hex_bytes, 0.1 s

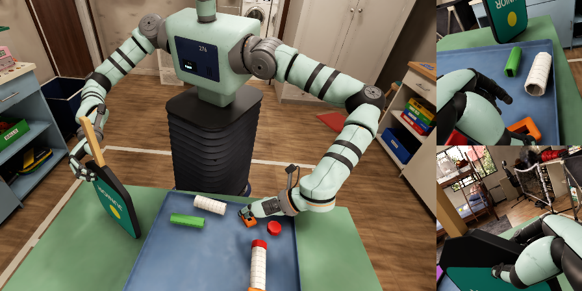R -278 413 400, 74 34 -58, -62 0 -79, 8, tips 13 28 105, 18 48 105, 2 49 105. L 117 544 396, -21 86 46, 91 0 41, 32, tips 13 -9 105, 13 -70 106, 5 -37 63. Base. Camera 599, 3 62 79, 100 -5 0

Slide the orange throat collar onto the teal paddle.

800800800800800800FFF80080080080080080080080080080080080080080080099F800800800800800800800800800800800800
